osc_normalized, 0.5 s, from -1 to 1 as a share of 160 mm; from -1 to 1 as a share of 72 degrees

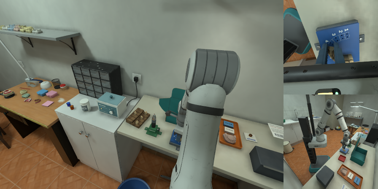R 416 -237 48, -1 1 -100, 66 -76 -1, 14. Base. Camera 7 123 692, 79 -26 -56, -31 -95 0

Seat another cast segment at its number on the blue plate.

[-0.002, 0.004, 0.003, 0.000, 0.000, 0.000, 0.52, 0.000, 0.000, 0.000]
